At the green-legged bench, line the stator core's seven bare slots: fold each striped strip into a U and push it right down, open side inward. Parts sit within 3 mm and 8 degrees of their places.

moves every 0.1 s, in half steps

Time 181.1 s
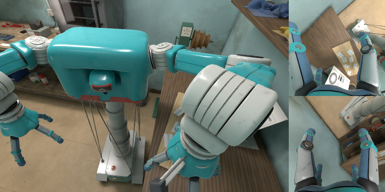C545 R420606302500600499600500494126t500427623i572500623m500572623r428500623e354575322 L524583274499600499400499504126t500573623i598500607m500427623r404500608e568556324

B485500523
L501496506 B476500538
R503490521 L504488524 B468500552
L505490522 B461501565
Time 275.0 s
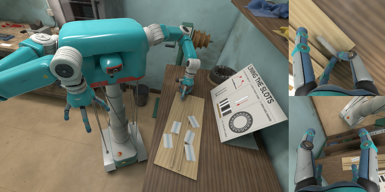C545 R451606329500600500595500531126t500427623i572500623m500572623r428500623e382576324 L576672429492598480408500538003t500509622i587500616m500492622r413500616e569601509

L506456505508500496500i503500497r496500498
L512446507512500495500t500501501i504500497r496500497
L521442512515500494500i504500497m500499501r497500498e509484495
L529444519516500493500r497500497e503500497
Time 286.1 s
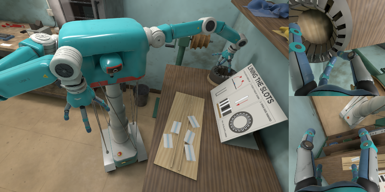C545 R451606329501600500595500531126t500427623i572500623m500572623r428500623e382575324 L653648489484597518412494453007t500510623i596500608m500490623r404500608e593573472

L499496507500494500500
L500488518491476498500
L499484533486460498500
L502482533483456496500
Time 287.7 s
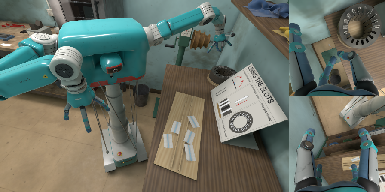C545 R451606329500600500595500531126t500427623i572500623m500572623r428500623e382575324 L654631511529593477516471406007t500510623i596500608m500490623r404500608e588558475

L497502534499446479500
L498508522502466486500
hold
hold
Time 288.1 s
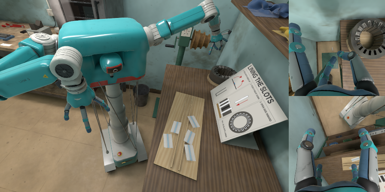C545 R451606329500600500595500531126t500427623i572500623m500572623r428500623e382575324 L654630517547588488542466416007t500510623i596500608m500490623r404500608e588555472

hold
hold
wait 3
Le496496507
hold
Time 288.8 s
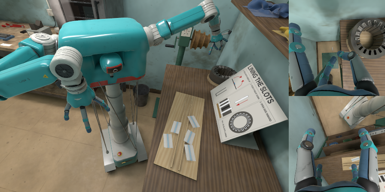C545 R451607329500600500595500531126t500427623i572500623m500572623r428500623e382575324 L654630517547588488541467415007t500510623i596500608m500490623r404500608e587554472

hold
L500498503500498500500e497496510
Le494494511
hold
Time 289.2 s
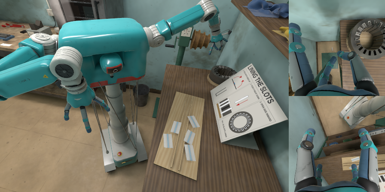C545 R451606329500600500595500531126t500427623i572500623m500572623r428500623e382575324 L654631517547588488542466416007t500510623i596500608m500490623r404500608e586553474

L481498492495502509500t500505500m500494500
L436500465486506530500e491474492
L398506438479510547500
L380510419477514556500t500502500
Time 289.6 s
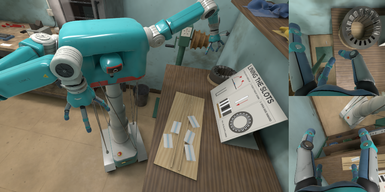C545 R451606329500600500595500531126t500427623i572500623m500572623r428500623e382575324 L642631510529593479545467417016t500515623i596500608m500485623r404500608e585549472

L375516409477520559500
L374518401477526556500
L374520395478530555500
L376520392479536553500
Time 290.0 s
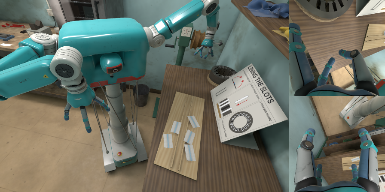C545 R451606329500600500595500531126t500427623i572500623m500572623r428500623e382575324 L614636489485592463542472414018t500515623i596500608m500484623r404500608e582542467

L379520395480542549500
L384522399481548544500
L389524402482552540500
L396524409483556533500
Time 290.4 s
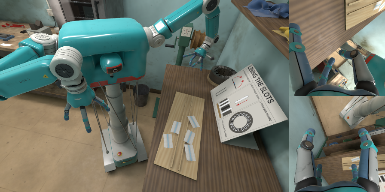C545 R451606329500600500595500531126t500427623i572500623m500572623r428500623e382575324 L588641467444575465520472406018t500516623i596500608m500484623r404500608e582541465

L406522416484558528500e512518492
L418522424485562521500
L429524428484564516500
L441524430482566509500
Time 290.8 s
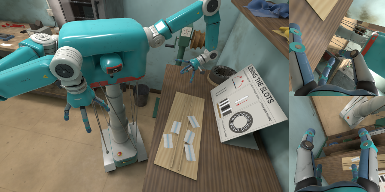C545 R451606329500600500595500531126t500427623i572500623m500572623r428500623e382575324 L569646450422562489482462409018t500516623i596500608m500484623r404500608e585546464

L453524435482566500500
L467522439481562495500
L478520442481556492500
L488516446483550489500
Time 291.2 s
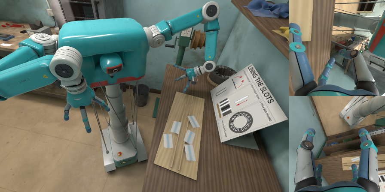C545 R451606329501600500595500531126t500427623i572500623m500572623r428500623e382575324 L561651437425564517444452433018t500516623i596500608m500484623r404500608e589558468

L495516446483544486500
L498516443480544483500
L501516439480542481500
L507516433478542479500
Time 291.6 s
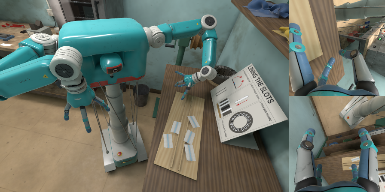C545 R451606329501600500595500531126t500427623i572500623m500572623r428500623e382575324 L561655425441575530420453461018t500516623i596500608m500484623r404500608e593576470

L508516428475540477500
L507516423474540475500
L508518418472538474500
L508518413471536473500
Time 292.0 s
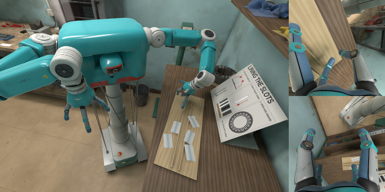C545 R451606329501600500595500531126t500427623i572500623m500572623r428500623e382575324 L564659408465589529406465495018t500516623i596500608m500484623r404500608e595592462

L507518407469536472500
L505518403465534471500
L502518403465532471500
L498520412466528475500
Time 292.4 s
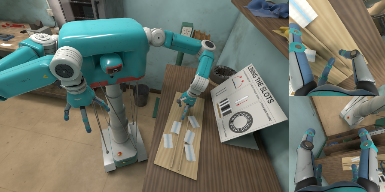C545 R451606329500600500595500531126t500427623i572500623m500572623r428500623e382575324 L566664387491599512404488525018t500516623i596500608m500484623r404500608e594602449

L497518432474522481500
L498508465485510490500
hold
hold
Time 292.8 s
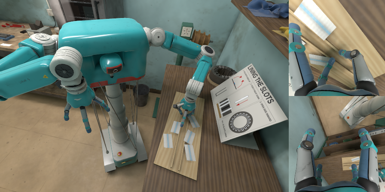C545 R451606329500600500595500531126t500427623i572500623m500572623r428500623e382575324 L566667377500600500406500535018t500516623i596500608m500484623r404500608e593606444

hold
hold
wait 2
L500498503
L502498504
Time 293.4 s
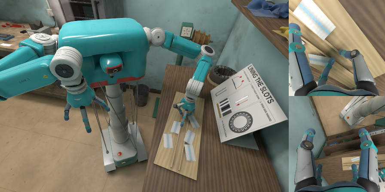C545 R451606329500600500595500531126t500427623i572500623m500572623r428500623e382575324 L566667378500600500406500535018t500516623i596500608m500484623r404500608e593606444

hold
hold
L498506499505500509500
L500514497507500519500
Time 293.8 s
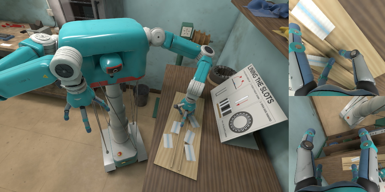C545 R451606329501600500595500531126t500427623i572500623m500572623r428500623e382575324 L566668378496600502406495535018t500516623i596500608m500484623r404500608e593607444

L500516497506500515500
L500514500
L503506503
L509500505
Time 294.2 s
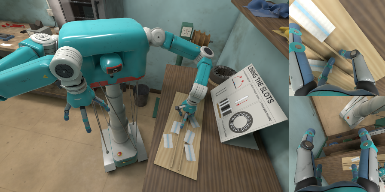C545 R451606329500600500595500531126t500427623i572500623m500572623r428500623e382575324 L566671377491600504407490535018t500516623i596500608m500484623r404500608e593608444

L511498506
L508496509
L509494510
L512492510
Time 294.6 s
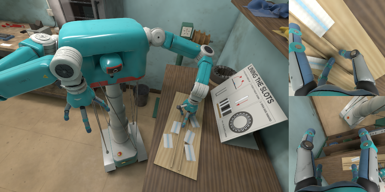C545 R451606329500600500595500531126t500427623i572500623m500572623r428500623e382575324 L568670379491600504407490535018t500516623i596500608m500484623r404500608e593607446

L512494510
L511496509
L509498508
L506498508
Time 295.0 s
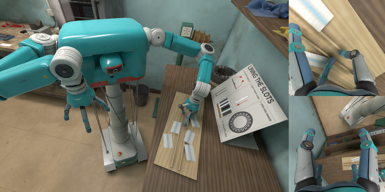C545 R451606329500600500595500531126t500427623i572500623m500572623r428500623e382575324 L571670380491600504407490535018t500516623i596500608m500484623r404500608e594605448

L506498508
L508498509
L509498508
L508498506
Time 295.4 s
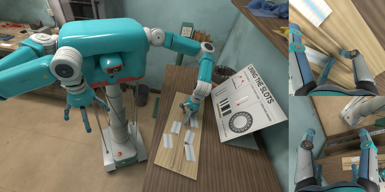C545 R451606329500600500595500531126t500427623i572500623m500572623r428500623e382575324 L573670382491600504407490535018t500516623i596500608m500484623r404500608e594604449

L505498504
Lm500500501
L499492502
L499486502498500499500
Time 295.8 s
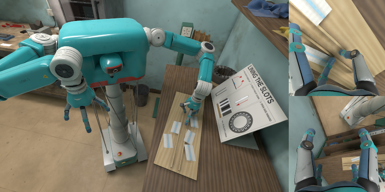C545 R451606329500600500595500531126t500427623i572500623m500572623r428500623e382575324 L573669382491600504407490535018t500516623i596500608m500484623r404500608e594603450

L496484502495500491500
L496486502493500484500
L496490502496500486500
hold
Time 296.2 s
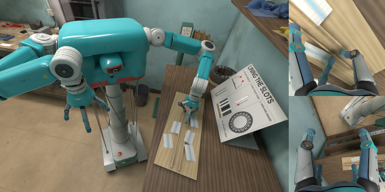C545 R451606329500600500595500531126t500427623i572500623m500572623r428500623e382575324 L573667382500600500406500535018t500516623i596500608m500484624r404500608e595602450

hold
hold
L508490484500494500500
L516484462500486500500
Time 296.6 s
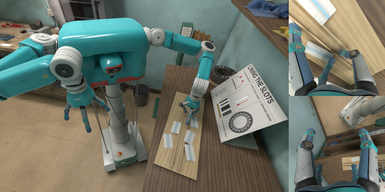C545 R451606329500600500595500531126t500427623i572500623m500572623r428500623e382575324 L574666380500600501405500532018t500516623i596500608m500484624r404500608e595602449

L523484444500480500500
L525488435500478500500
L526492438498480499500
L523498444498482499500
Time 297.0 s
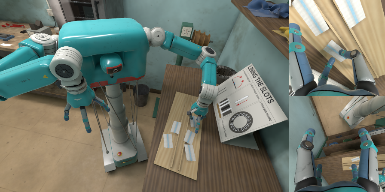C545 R451606329500600500595500531126t500427623i572500623m500572623r428500623e382575324 L579664367500600500402500517018t500516623i596500608m500484624r404500608e593606439

L520504454498484499500
L514510467501488498500
L507506482501494498500
L501500496498498499500
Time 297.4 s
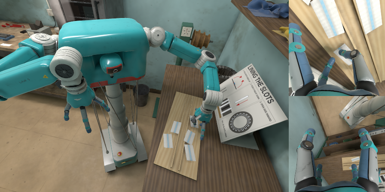C545 R451607329500600500595500531126t500427623i572500623m500572623r428500623e382575324 L582666360500600501400500510018t500516623i596500608m500484624r404500608e591608432

hold
hold
hold
hold
L489504491498504499500
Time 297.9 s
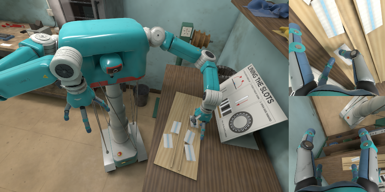C545 R451606329500600500595500531126t500427623i572500623m500572623r428500623e382575324 L581666360500600500400500510018t500516623i596500608m500484624r404500608e591608432

L480512483498508499500
L482518487500508497500
L493522496
L500520500500500500500
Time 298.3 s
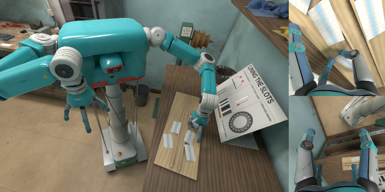C545 R451607329500600500595500531126t500427623i572500623m500572623r428500623e382575324 L579670358502600500401502514018t500516623i596500608m500484624r404500608e590611429

L499516502
L498508506
L500506510
L500506516500504500500m500501499
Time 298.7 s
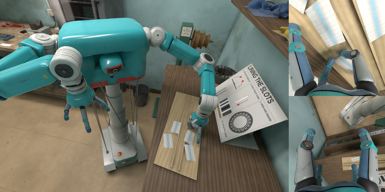C545 R451606329501600500595500531126t500427623i572500623m500572623r428500623e382575324 L579672358502600499401502514018t500515623i596500608m500484624r404500608e589611429

L501504521502508501500
L500504526502512501500
L498504527500514500500t500502501
L499504530500518500500t500503501
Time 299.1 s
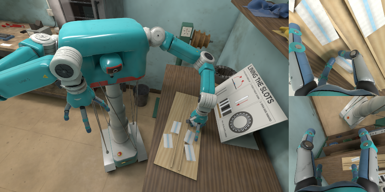C545 R451607329500600500595500531126t500427623i572500623m500572623r428500623e382575324 L579672361501600499402502522015t500513622i596500608m500485622r404500608e591610433

L502502535503520500500t500504502m500499501
L507502542503518500500
L510504547502516501500t500504502
L517504558t500504502
